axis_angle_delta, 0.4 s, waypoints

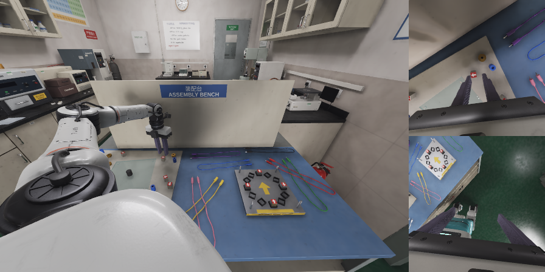R 335 -163 524, 0 0 -100, 0 -100 0, 128. L 297 709 77, 1 0 -100, 54 -84 1, 33. Base. Head 54 32. Camera 123 72 571, 50 68 -53, 81 -59 0

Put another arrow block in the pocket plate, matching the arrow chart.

right position: 0.0 0.0 0.0
left position: -0.6 1.1 -1.7; rotation: 0.95 0.08 0.29 0.5; gripper: 3.4
base: 0.1 0.0 0.0
head: -0.5 0.1
